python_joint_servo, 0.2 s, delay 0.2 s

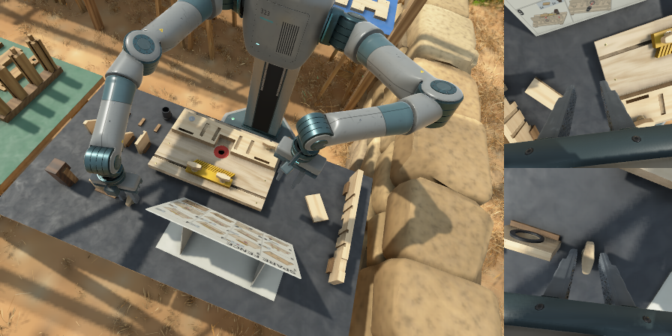R joints 91 15 -117 34 -67 76 6, 820 -255 833, -1 0 -100, -18 98 0, 36. L joints 108 39 -104 98 -77 86 47, 625 218 998, 0 0 -100, -17 -99 0, 40. Torso joints 660. Base. Camera 1047 154 1748, -48 -6 -87, -34 93 13
right.servo_j([1.585, 0.257, -2.044, 0.601, -1.166, 1.324, 0.109])
right.gripper.move(0.036)
left.servo_j([1.885, 0.677, -1.813, 1.711, -1.336, 1.493, 0.824])
left.gripper.move(0.040)
torso.move(0.660)
base.move(0.000, 0.000, 0.000)

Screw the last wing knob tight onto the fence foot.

right.servo_j([1.579, 0.260, -2.045, 0.609, -1.171, 1.310, 0.114])
left.servo_j([1.885, 0.676, -1.813, 1.710, -1.336, 1.492, 0.825])
